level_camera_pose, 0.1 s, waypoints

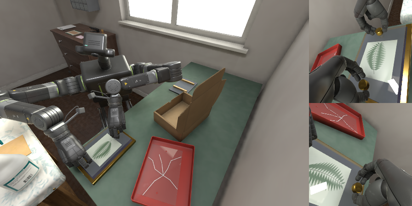R -299 570 269, -1 100 -1, 73 0 -69, 27, tips 15 26 124, 24 68 125, 6 68 125, -10 41 64, -21 39 58. L -193 571 408, 0 100 0, -11 0 99, 28, tips 15 -25 125, 24 -68 126, 6 -68 125, -10 -40 63, -22 -39 58. Base. Camera 605, -1 68 73, 100 1 0
R425643317499600499573500431027t500500500i500500500m500500500r500500500l500500500 L452643352500600500489500599028t500500500i500500500m500500500r500500500l500500500 B500500500

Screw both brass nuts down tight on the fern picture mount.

R425642317500600500599500485026t500501500r500500502l500500501 L452643352500600500434500575027i501500500r500500503l500500501
